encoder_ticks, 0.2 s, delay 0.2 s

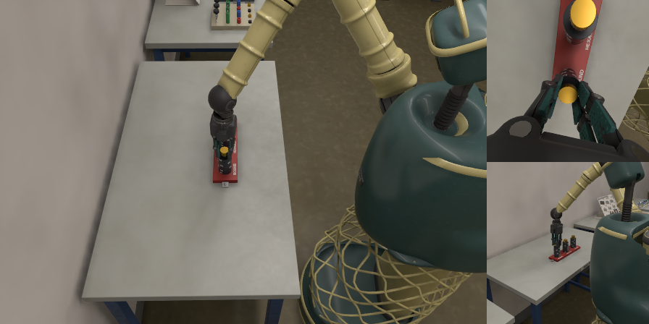R joints 146 14 23 118 -38 -40 134, 641 -125 129, 0 0 -100, -100 3 0, 29. Torso joints 613. Base. Camera 508 769 1153, 5 -64 -77, -100 -8 1
3713,2211,2304,3386,1615,1588,3576,29,613,0,0,2048

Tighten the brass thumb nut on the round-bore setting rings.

3714,2204,2303,3387,1621,1592,3587,39,613,0,0,2048
